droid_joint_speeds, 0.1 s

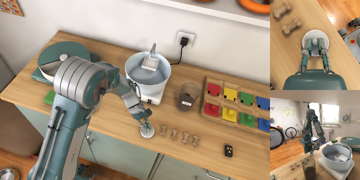R joints 7 36 113 -48 62 -32, 409 -181 30, -35 -62 -70, -87 49 0, 11. Base. Camera 42 -216 806, 57 16 -81, 32 -95 4

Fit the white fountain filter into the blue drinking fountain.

[0.01, -0.13, 0.00, 0.04, 0.08, -0.11, 1.00, 0.000, 0.000, 0.00]
